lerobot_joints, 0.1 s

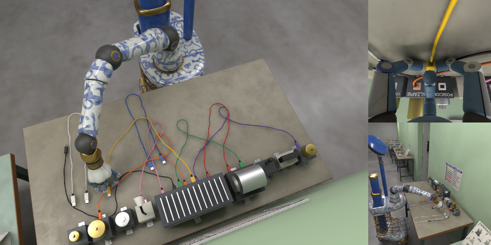R joints 67 60 45 61 -21 44 -95, 615 -437 11, 55 -2 -84, 44 86 26, 28, tips 0 -23 133, 20 11 133, 18 -10 96. Torso joints 401. Base. Camera 861 -229 1086, -37 16 -92, 34 94 2
{"j1.pos": 66.8, "j2.pos": 59.8, "j3.pos": 45.3, "j4.pos": 61.0, "j5.pos": -21.4, "j6.pos": 43.9, "j7.pos": -94.9, "grip.pos": 20, "thumb_x.pos": 0.0, "thumb_y.pos": -23.3, "thumb_z.pos": 132.7, "index_x.pos": 19.6, "index_y.pos": 11.3, "index_z.pos": 132.8, "middle_x.pos": 18.1, "middle_y.pos": -10.0, "middle_z.pos": 95.7, "t1.pos": 401.0, "forward.pos": 0.0, "left.pos": 0.0, "turn_left.pos": 0.0}

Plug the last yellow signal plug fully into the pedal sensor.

{"j1.pos": 66.8, "j2.pos": 59.7, "j3.pos": 45.3, "j4.pos": 61.3, "j5.pos": -21.4, "j6.pos": 43.6, "j7.pos": -94.8, "grip.pos": 17, "thumb_x.pos": 0.0, "thumb_y.pos": -17.3, "thumb_z.pos": 135.7, "index_x.pos": 14.1, "index_y.pos": 8.3, "index_z.pos": 134.3, "middle_x.pos": 18.1, "middle_y.pos": -10.0, "middle_z.pos": 95.4, "t1.pos": 401.1, "forward.pos": 0.2, "left.pos": 0.0, "turn_left.pos": 0.0}
